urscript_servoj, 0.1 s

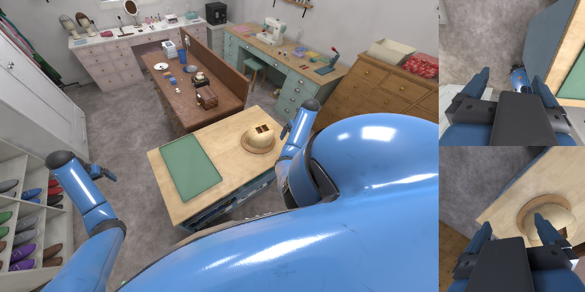R joints 55 31 82 0 -114 151, 380 -646 197, -1 1 -100, 44 90 0, 94. L joints 16 29 84 0 -114 -16, 575 354 192, 0 0 -100, 0 -100 0, 94. Torso joints 817. Base. Camera 94 -33 872, 51 -26 -82, -45 -89 0
servoj([0.9614, 0.5462, 1.4261, -0.0019, -1.9843, 2.6335]) # right
rq_move(0) # right
servoj([0.2737, 0.5075, 1.4732, 0.0003, -1.9811, -0.2735]) # left
rq_move(0) # left
set_torso([0.817])
set_base([0.000, 0.000, 0.0000])

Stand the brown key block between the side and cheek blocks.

servoj([0.9988, 0.5311, 1.4507, -0.0108, -1.9899, 2.6536]) # right
servoj([0.2738, 0.5093, 1.4684, 0.0000, -1.9788, -0.2737]) # left
